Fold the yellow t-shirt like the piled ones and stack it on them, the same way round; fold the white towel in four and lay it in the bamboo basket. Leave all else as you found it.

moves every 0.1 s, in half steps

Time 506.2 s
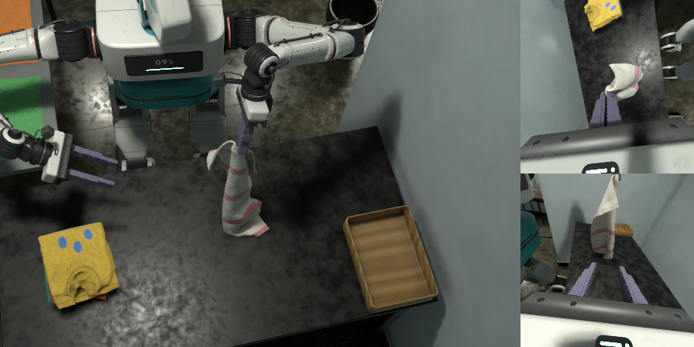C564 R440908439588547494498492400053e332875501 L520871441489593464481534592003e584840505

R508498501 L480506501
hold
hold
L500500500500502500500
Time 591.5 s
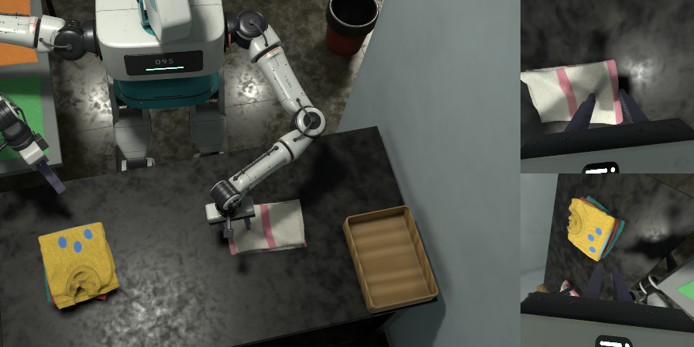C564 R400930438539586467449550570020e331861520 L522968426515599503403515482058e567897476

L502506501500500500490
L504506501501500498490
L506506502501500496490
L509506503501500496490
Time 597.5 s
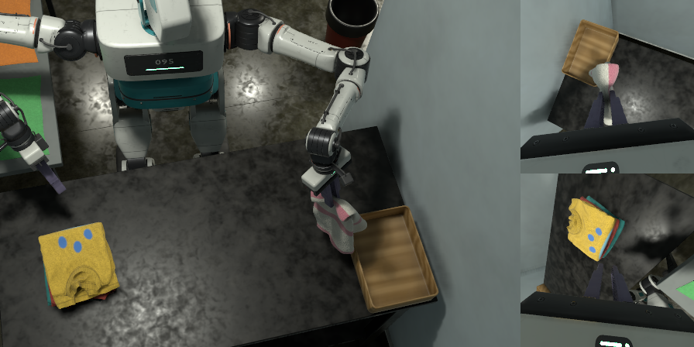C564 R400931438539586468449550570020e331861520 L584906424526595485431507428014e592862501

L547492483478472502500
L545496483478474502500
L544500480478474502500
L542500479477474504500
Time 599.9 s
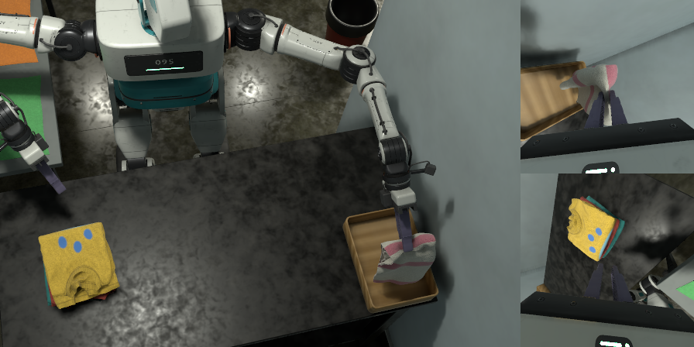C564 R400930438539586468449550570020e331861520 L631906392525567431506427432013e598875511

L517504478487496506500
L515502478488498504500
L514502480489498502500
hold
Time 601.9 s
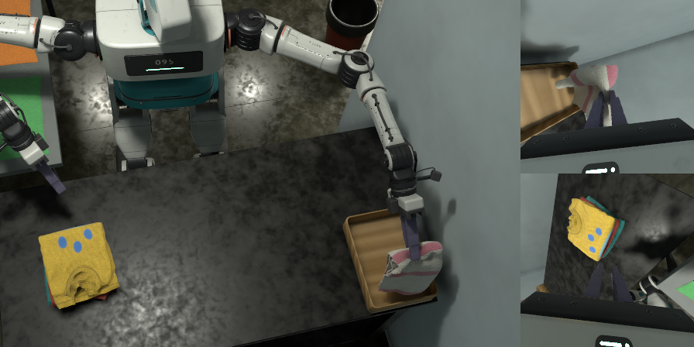C564 R400931438539586468449550570020e331861520 L634907387524562425510421439013e598877509

hold
hold
hold
hold
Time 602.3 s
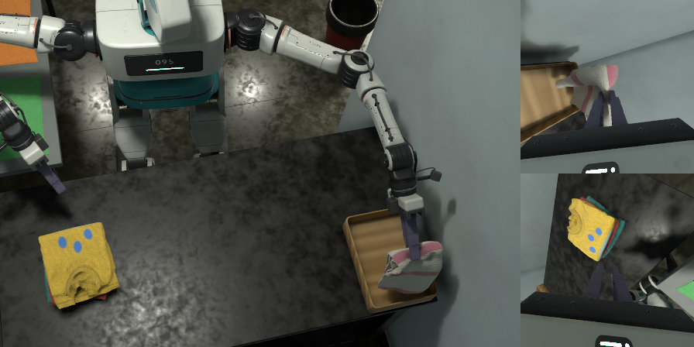C564 R400931438539586468449550570020e331861520 L634907387524562425510421439013e598877509

hold
hold
hold
hold
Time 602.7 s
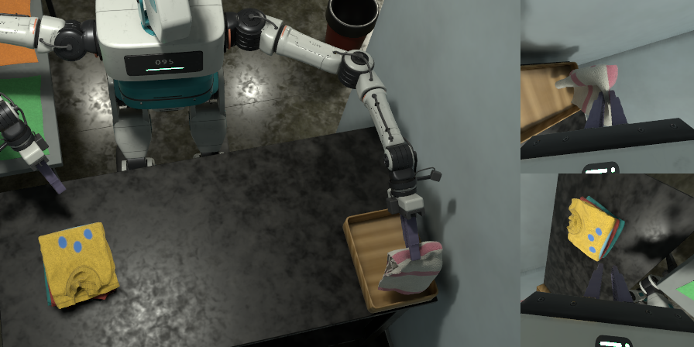C564 R400931438539586468449550570020e331861520 L634907387524562425510421439013e598877509

hold
hold
L501502503504500500500
L502504507509500499500
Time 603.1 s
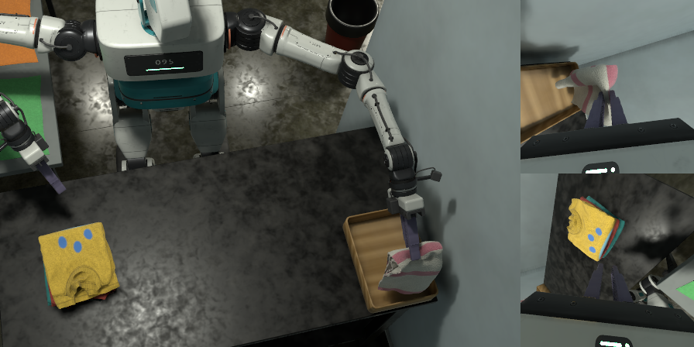C564 R400930438539586468449550570020e331861520 L635908387524563426510422438013e597877509

L501506509511500500500
L500508511513502499500
L501510513515502499500
L501510515517502500500
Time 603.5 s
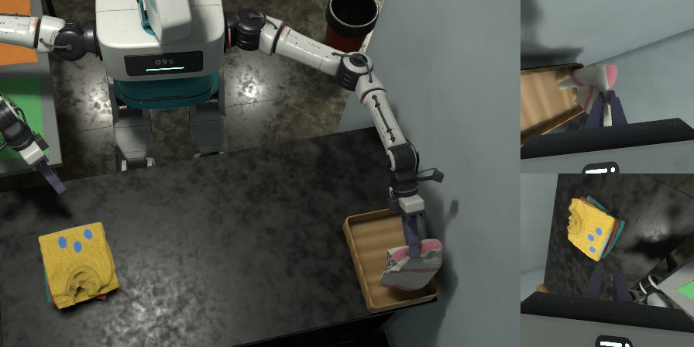C564 R400931438539586468449550570020e331861520 L635909389524568431509428431013e596876506

L501510515520502499500
L501510515520502499500
L498512516522502499500
L500512517522504499500
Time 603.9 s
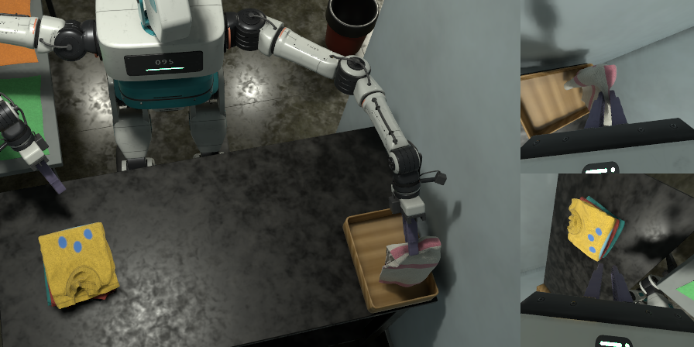C564 R400931438539586468449550570020e331861520 L635911393523577441508438422013e594874501

L501512515519504501500
L501512515519504501500
L501510515519504501500
L499508515517502500500
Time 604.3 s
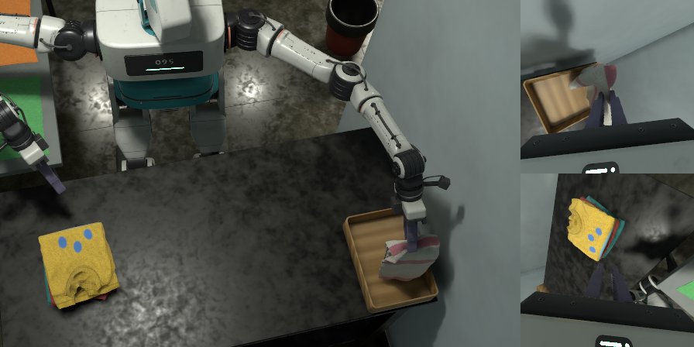C564 R400930438539586468449550570020e331861520 L635914396521586453505451413013e589871495

L499508515516502502500
L499510515516504502500
L498508512515504501500
L498506510510502502500
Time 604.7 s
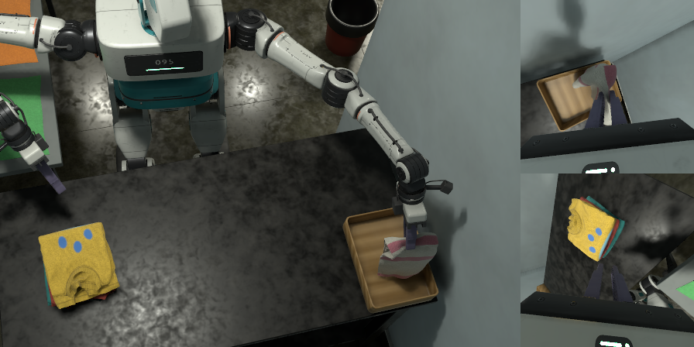C564 R400931438539586468449550570020e331861520 L635916399519591462503460408013e584869488

hold
hold
L499500502503500499500
hold
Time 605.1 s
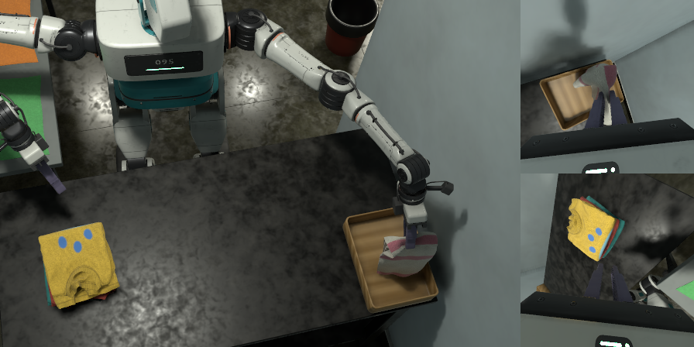C564 R400930438539586468449550570020e331861520 L635917400518591463503462407013e582868486

hold
hold
hold
L499500502502502501500
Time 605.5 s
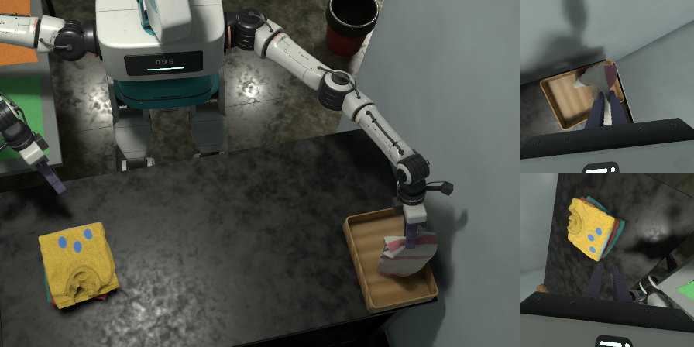C564 R400931438539586468449550570020e331861520 L635917400518591463503462407013e582868486

L499500504
hold
hold
hold
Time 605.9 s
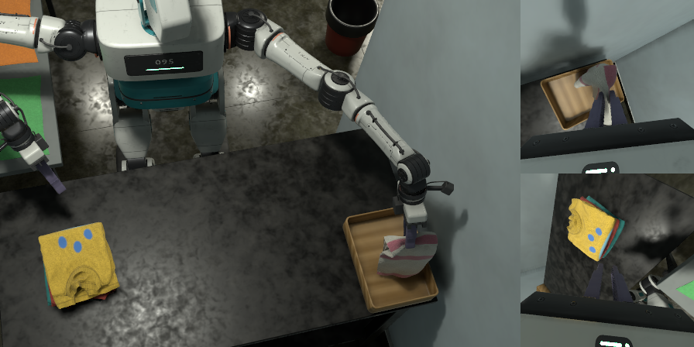C564 R400930438539586468449550570020e331861520 L635917400518591464503463407013e582868486

hold
hold
hold
hold
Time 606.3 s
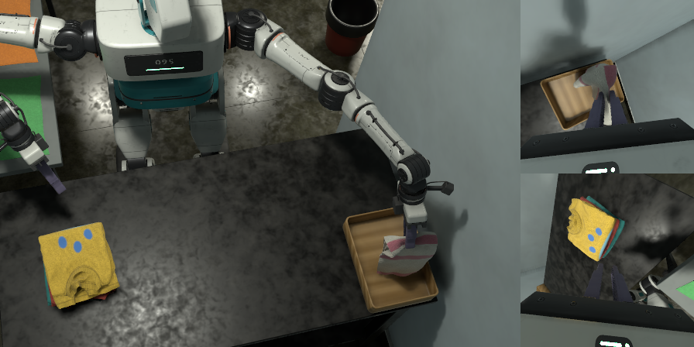C564 R400931438539586468449550570020e331861520 L635917400518591464503463407013e582868486

hold
hold
hold
hold
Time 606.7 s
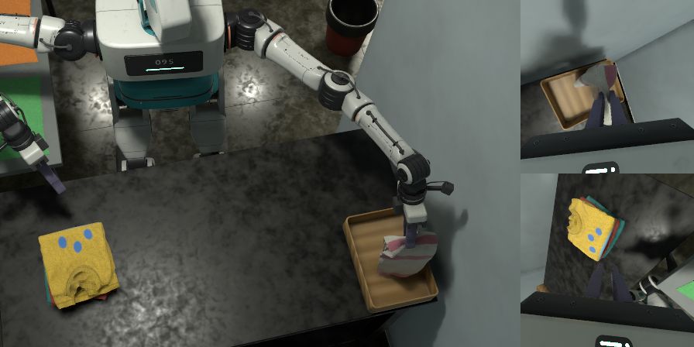C564 R400931438539586468449550570020e331861520 L635917400518591464503463407013e582868486

hold
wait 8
L501500496494502498500
L503500491489502496500
L505502491487504495500e537512550
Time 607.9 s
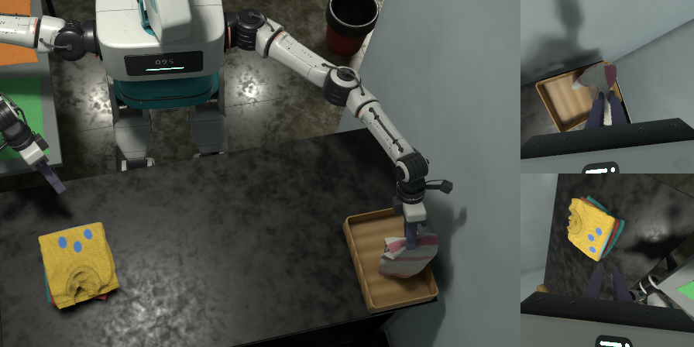C564 R400930438539586468449550570020e331861520 L635917399519589458501457410013e586870490

L504500489485504494500e533510549
L505500487482504496500
L506500485481506495500
L506498483480506497500
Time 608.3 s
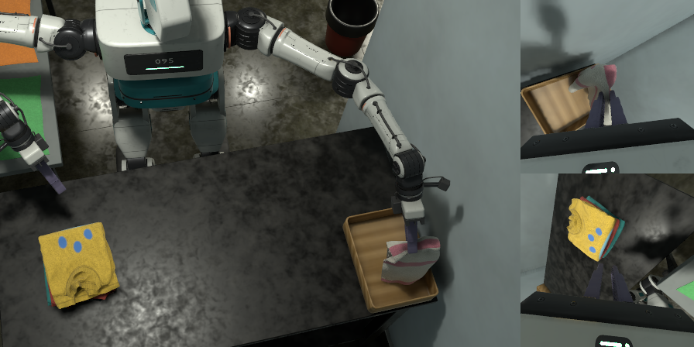C564 R400931438539586468449550570020e331861520 L637917396521582447496446416013e592873499

L506496483480506497500
L507498481478506496500
L507500481475506497500
L507500481475506499500
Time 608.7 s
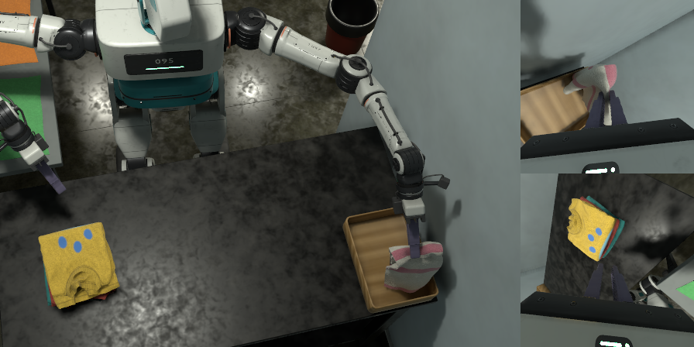C564 R400931438539586468449550570020e331861520 L638917392520572433492433426013e596877505

L508500479476508502500
L509500476475508504500
L510502474473508503500
L509504476473508505500
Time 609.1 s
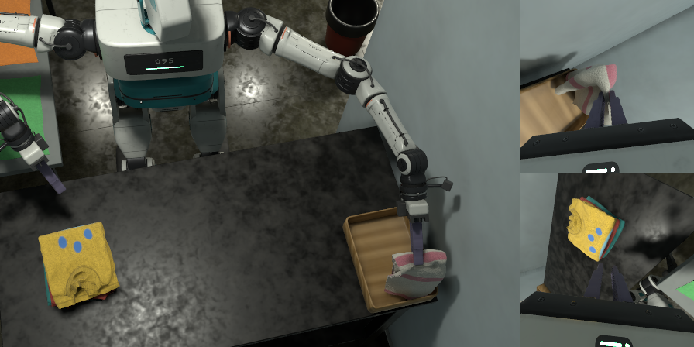C564 R400931438539586468449550570020e331860520 L640917387515561422490422438013e597882507

L508504478476508506500
L505506481482506504500
L503508486486504503500
L502512494
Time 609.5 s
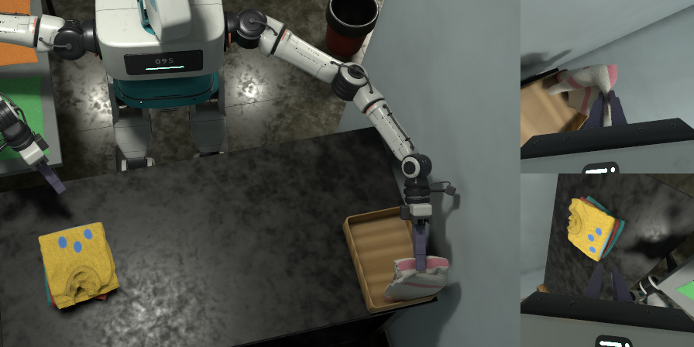C564 R400930438539586468449550570020e331860520 L641919383509549413491414450013e595887505

L501516498
L499520502
L499524504500500500500
L498524506502500501500
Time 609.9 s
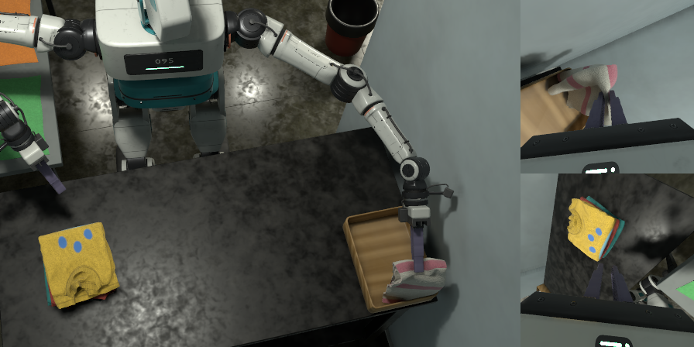C564 R400931438539586468449550570020e331860520 L641923383509549414491414450013e595889505

L493522506
L491520507504500501500
L490518509504500501500
L488518508506498502500
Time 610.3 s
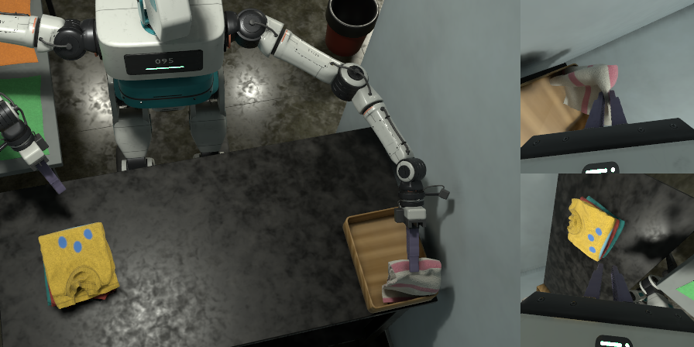C564 R400931438539586468449550570020e331860520 L639928385509552415492415447013e596890507

L488518510506498502500
L488516510506498502500e508492512
L489516513507498503500e508488512
L489514511507498503500
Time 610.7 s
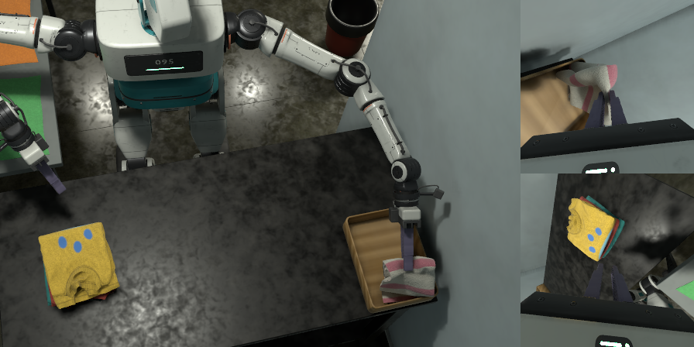C564 R400931438539586468449550570020e331861520 L637932388510557418494418443013e597888510

L489514511507498503500
L490516509507496503500
L492516510507496503500
L492514510506498502500
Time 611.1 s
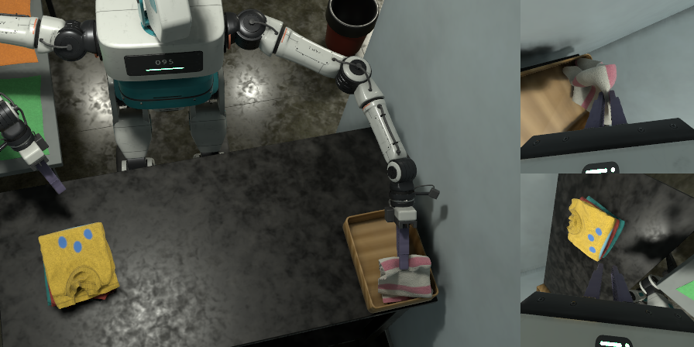C564 R400930438539586468449550570020e331862520 L635935390510561421497421439013e598888511

L490512509506498502500
L490512509507496503500
L493510508507496503500
L493510508507498503500
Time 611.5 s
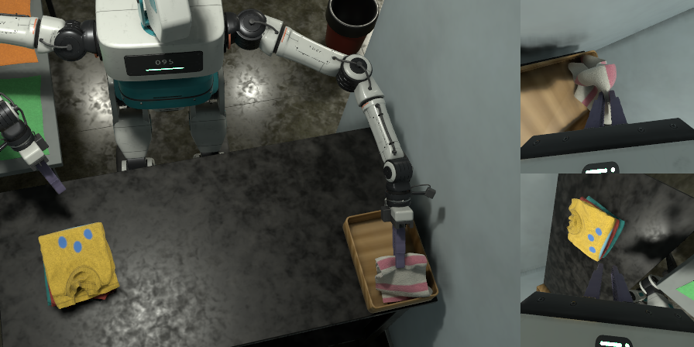C564 R400931438539586468449550570020e331862520 L633938391511564424499424435013e598887512

L493512508507498503500
L493510508506498502500
L495508507504498501500
L498504506504498501500
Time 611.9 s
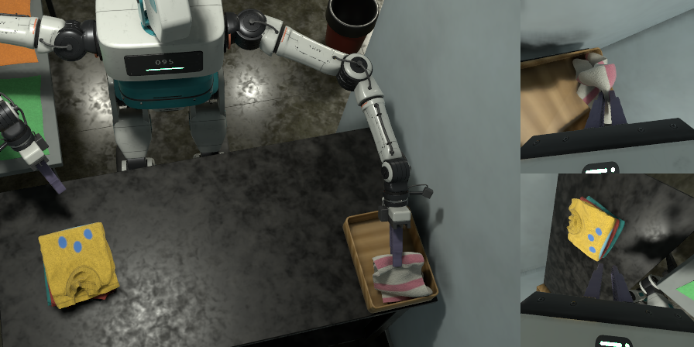C564 R400931438539586468449550570020e331862520 L631940393511567426501426433013e599887513

L499502502
hold
hold
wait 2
L500490500503498499500
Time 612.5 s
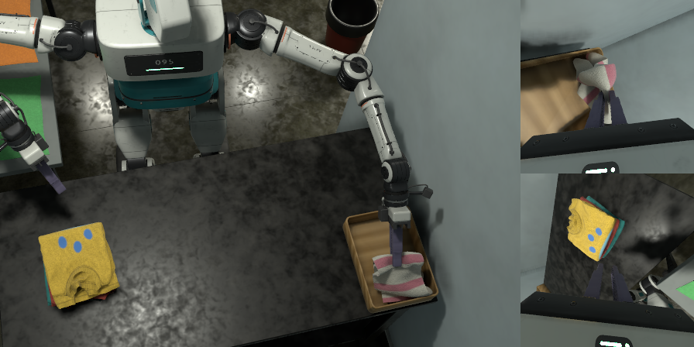C564 R400931438539586468449550570020e331862520 L631940393511567427501426433013e599886513

L502478501505498498500
L506472502505498498500
L506470502505498498500
L504470501508500496500
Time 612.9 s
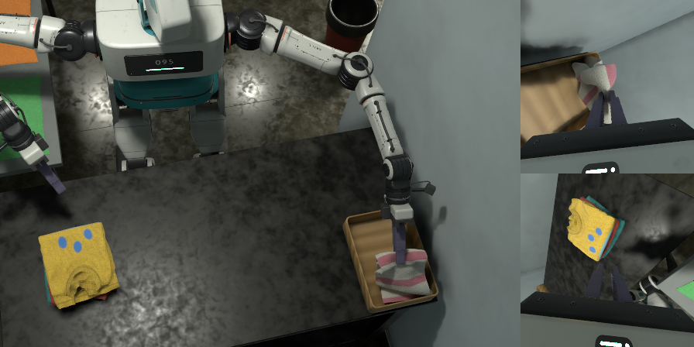C564 R400930438539586468449550570020e331862520 L632933393514569429500428430013e599884512

L502470501508500495500
L502468501508498495500
L501468503508500495500
L501466503510500495500
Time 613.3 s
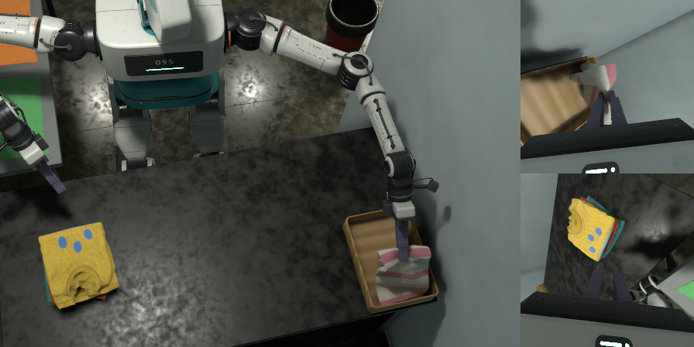C564 R400931438539586468449550570020e331862520 L633926394517573433498433426013e598881510

L501466503510500495500
L500464504512502492500
L497462507514506490500
L496460511517510489500
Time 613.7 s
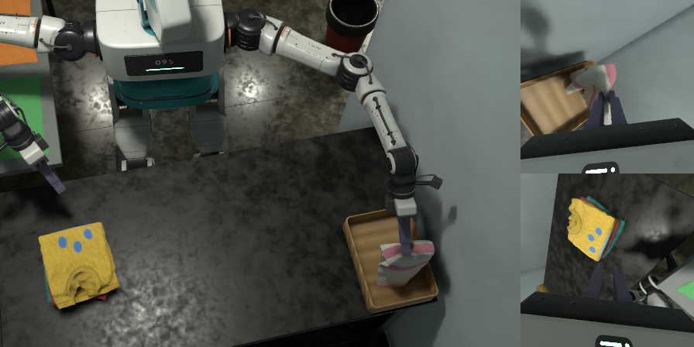C564 R400930438539586468449550570020e331862520 L633918395519577440492440421013e597877507

L494458515519512490500
L492458516519516488500
L493460519521520484500e488468487
L492466521521522484500
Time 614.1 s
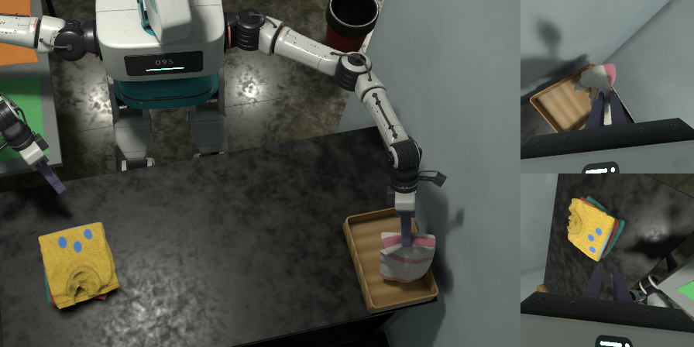C564 R400931438539586468449550570020e331862520 L631909399520583448476453415013e594871503

L492470521520524486500
L492480516518524485500
L494488515516522487500
L493494512516522487500
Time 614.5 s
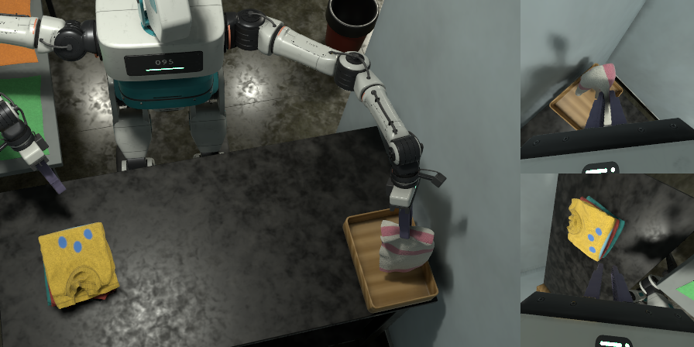C564 R400931438539586468449550570020e331862520 L630905403520587456457467416012e593867501

L493496512514524486500
L495496513513524488500
L495494513513526488500
L493494512513526488500
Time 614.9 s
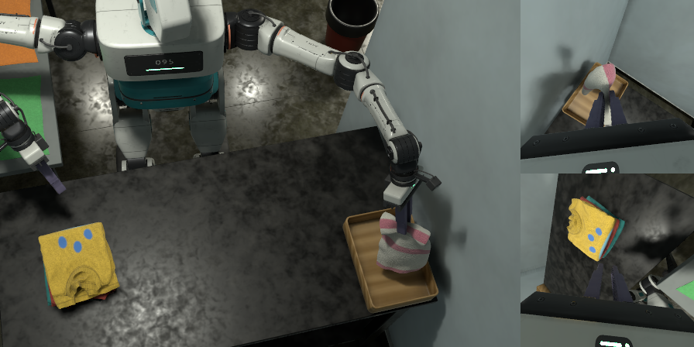C564 R400930438539586468449550570020e331862520 L628904405521590461439480423012e592866500

L494496511514526486500
L496498511514528486500
L494498511513528488500
L493498512512528490500
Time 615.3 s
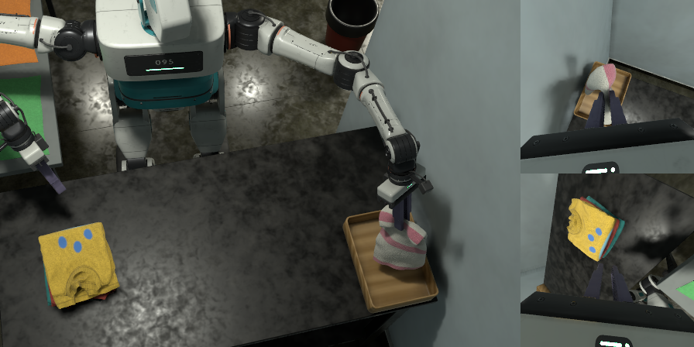C564 R400930438539586468449550570020e331862520 L627904408522591465423494436012e592865500

L494496511512530490500
L497496509513530488500
L497498507511530487500
L497500507511530489500
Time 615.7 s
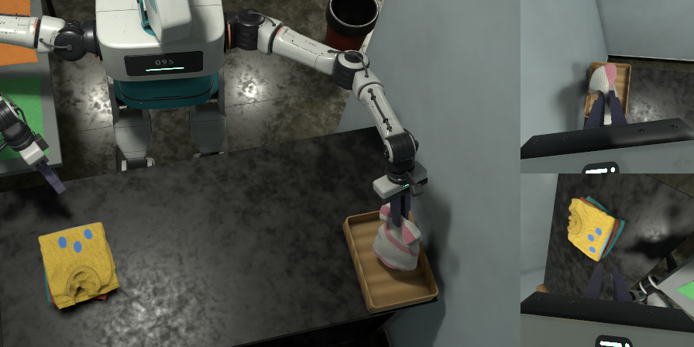C564 R400931438539586468449550570020e331862520 L626903410522592468411506455012e591865500

L498500506510530491500e499490502
L497498503510530491500
L497498501509532488500
L500500500506532489500
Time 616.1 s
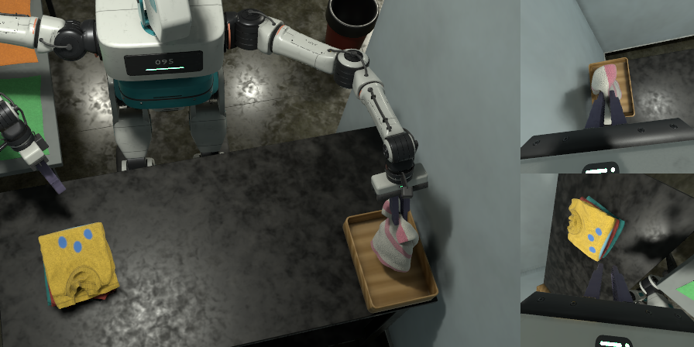C564 R400931438539586468449550570020e331861520 L626903410522593470404514474012e591863500

L502500501506530489500
L502500501508530490500
L500500500508532490500
L499500497506532489500
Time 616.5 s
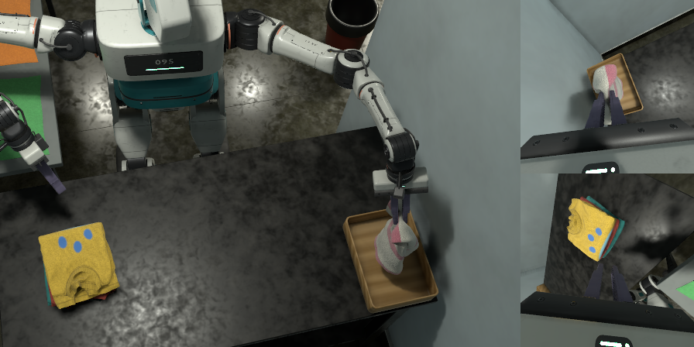C564 R400931438539586468449550570020e331861520 L626903410522593469403523501012e591863500

L501498498506532489500
L503500499506532489500
L501500498506532489500
L503500499507532488500
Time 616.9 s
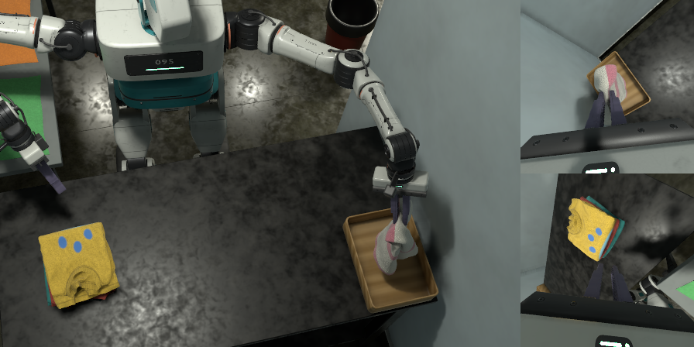C564 R400931438539586468449550570020e331861520 L626903410522592468408530525012e591864500

L503500499507532488500
L503500499506530489500
L503500499504528489500
L501500496504528489500
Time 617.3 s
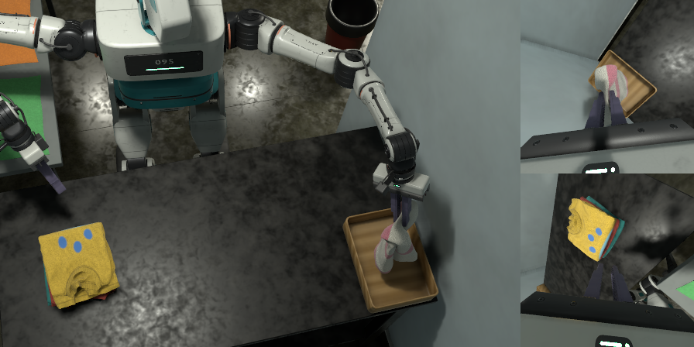C564 R400931438539586468449550570020e331861520 L627903410522592467419536546012e592864500

L503502497503530491500
L503502497503528491500
L503500497503526491500
L503500497504526489500e501494503
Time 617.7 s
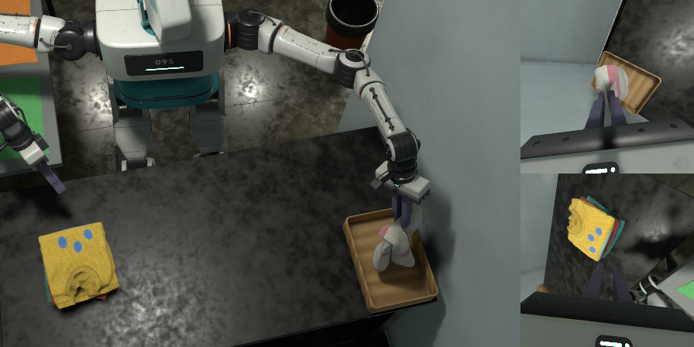C564 R400930438539586468449550570020e331861520 L628904409522591465432540562012e592865501

L504500495502526488500
L505500491500526489500
L506502489498526489500
L507504486494526487500
